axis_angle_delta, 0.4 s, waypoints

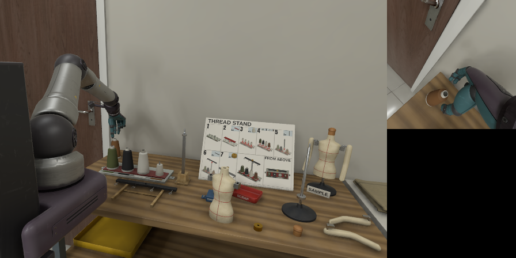R 758 255 136, 0 0 -100, 96 26 0, 64, tips 15 7 124, 24 87 126, 7 86 125, -10 40 66, -21 39 59. Base. Camera -409 -461 507, 94 23 -24, 24 -97 5

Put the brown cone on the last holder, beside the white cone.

position: -0.1 -0.1 -1.7; rotation: 0.53 -0.84 -0.09 0.2; gripper: 5.5; thumb: 0.0 0.5 0.0; index: 0.0 -0.4 0.0; middle: 0.0 -0.5 0.0; ring: 0.0 0.0 0.0; little: 0.0 0.0 0.0
base: 0.0 0.0 0.0
